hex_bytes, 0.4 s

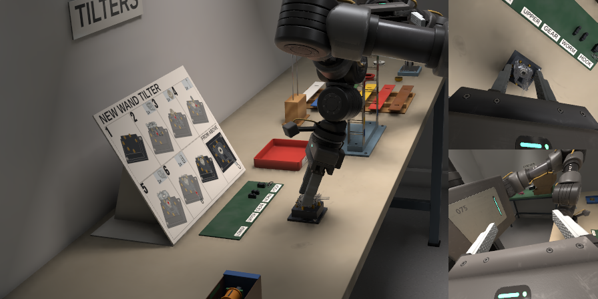R 365 317 1673, 7 7 -99, -100 0 -7, 110. L 137 624 1456, -34 94 0, 0 0 100, 46. Base. Camera 672, -2 33 94, 100 6 0

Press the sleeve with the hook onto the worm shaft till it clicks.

8008008008008008000008B48DC7238547A568AB5A800800800
